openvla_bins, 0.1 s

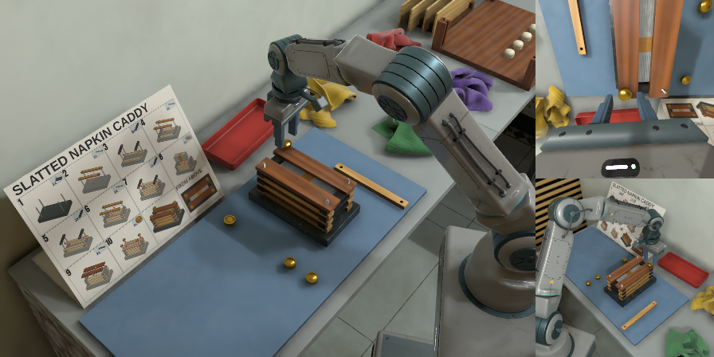R 42 -98 1367, -1 68 73, -60 58 -55, 42. Base. Camera 1091, 0 -68 -73

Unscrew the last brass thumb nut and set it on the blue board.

128 131 131 128 129 127 98 128 128 128
